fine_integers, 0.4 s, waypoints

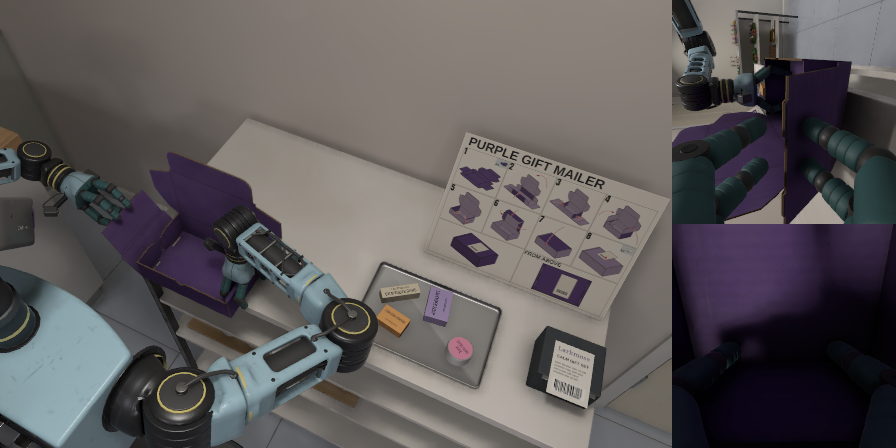R 414 -84 17, 0 1 -100, 100 0 0, 66, tips 18 -41 131, 19 41 131, -19 41 131, -19 -41 131. L 399 220 117, 1 -95 -31, -1 31 -95, 26, tips 19 22 131, 19 -21 131, -19 -21 131, -19 22 131. Base. Camera -44 -490 1029, 56 24 -80, 44 -90 3
41390,-8375,1696,-22132,-22190,-102,6553,1843,-4075,13140,1857,4098,13127,-1857,4133,13070,-1857,-4092,13105,39900,21990,11713,-196,25364,-18430,2638,1865,2168,13106,1857,-2090,13111,-1857,-2069,13121,-1857,2176,13124,0,0,0

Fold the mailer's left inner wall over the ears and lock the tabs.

41309,-8422,881,-22133,-22333,25,6660,1871,-4185,13141,1857,4082,13146,-1857,4141,13101,-1857,-4095,13101,40717,17034,14082,-119,22810,-21503,2568,1916,2083,13047,1857,-2139,13103,-1857,-2077,13116,-1857,2027,13120,3,-1,3
